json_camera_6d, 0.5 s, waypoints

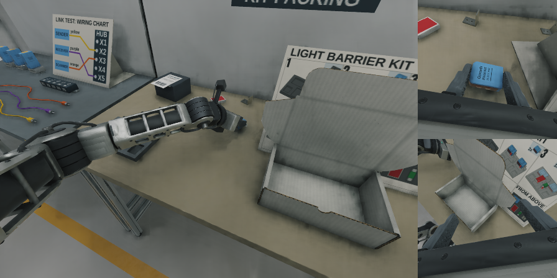R 373 4 182, -22 2 97, 85 -48 21, 110. L 90 -67 604, 55 -1 84, 75 44 -49, 55. Base. Head 10 42. Camera 396, 0 -74 -67
{"right": {"position": [0.373, 0.004, 0.182], "rotation": [-0.468, -0.879, -0.087, 0.855, -0.476, 0.208], "gripper": 0.110}, "left": {"position": [0.090, -0.067, 0.604], "rotation": [0.362, -0.898, -0.251, 0.754, 0.440, -0.488], "gripper": 0.055}, "base": [0.000, 0.000, 0.000], "head": [0.174, 0.733]}

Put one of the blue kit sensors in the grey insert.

{"right": {"position": [0.373, 0.004, 0.182], "rotation": [-0.468, -0.879, -0.088, 0.855, -0.476, 0.208], "gripper": 0.110}, "left": {"position": [0.039, -0.127, 0.551], "rotation": [0.350, -0.909, -0.227, 0.774, 0.417, -0.477], "gripper": 0.045}, "base": [0.000, 0.000, 0.000], "head": [0.174, 0.733]}
